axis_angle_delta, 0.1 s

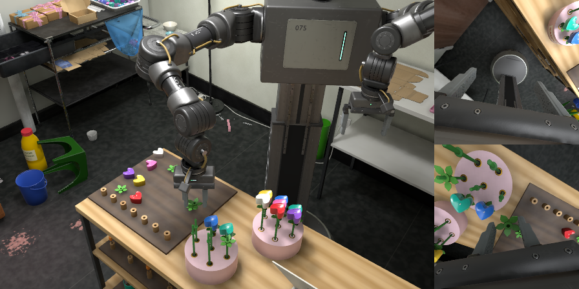R 569 -356 183, 0 0 -100, 6 -100 0, 42. L 365 131 320, 0 0 -100, 0 -100 0, 110. Camera 1430 -232 1043, -80 -6 -60, -8 100 0

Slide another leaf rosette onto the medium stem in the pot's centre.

right position: 4.7 3.7 0.8; rotation: -0.21 -0.10 0.97 2.1; gripper: 3.9
left position: 0.0 0.0 0.0; rotation: -0.57 0.19 0.80 0.1
